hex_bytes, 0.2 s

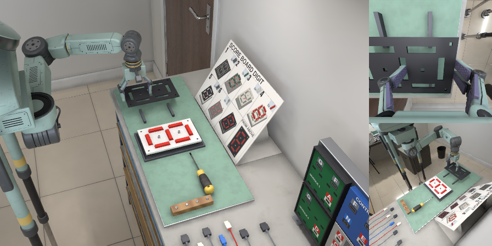R -196 1038 1321, 0 100 1, -94 0 -33, 101. Base. Camera 1115, 0 67 74, 100 0 0

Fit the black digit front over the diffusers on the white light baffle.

A1A7F07FF800800800350800800800
